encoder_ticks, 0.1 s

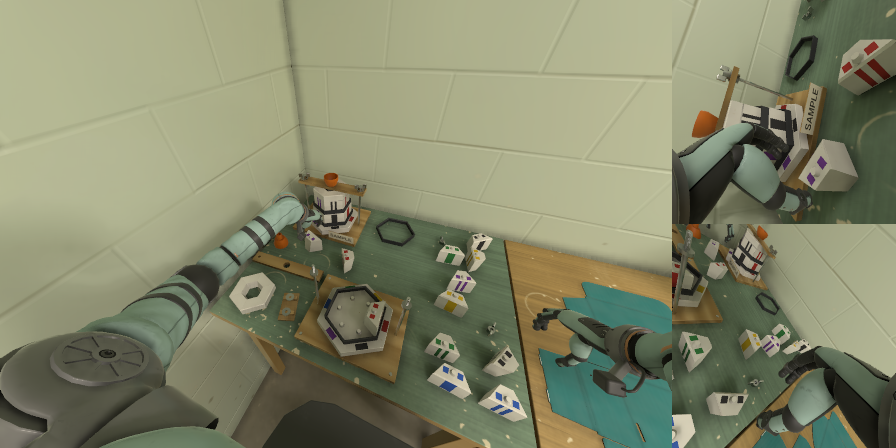R joints 23 71 -25 128 74 -76 56, 419 -262 192, 0 0 -100, 94 35 0, 50, tips 13 8 105, 18 70 106, 3 71 106. L joints 36 42 -18 74 55 -66 3, 610 374 104, 13 31 -94, -92 40 1, 55, tips 13 -5 104, 18 -73 106, 3 -73 105. Torso joints 302. Base. Head 24 38. Camera 107 35 658, 67 32 -67, 40 -92 -3
2311,2854,1761,3508,2890,1182,2685,50,13,8,105,18,70,106,3,71,106,2458,2521,1840,2886,2671,1299,2081,55,13,-5,104,18,-73,106,3,-73,105,302,0,0,2048,2318,2485

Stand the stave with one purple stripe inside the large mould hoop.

2311,2854,1761,3508,2891,1182,2685,51,13,7,105,18,70,106,3,71,106,2456,2515,1836,2874,2663,1314,2073,55,13,-5,104,18,-73,106,3,-73,105,302,0,0,2048,2318,2485
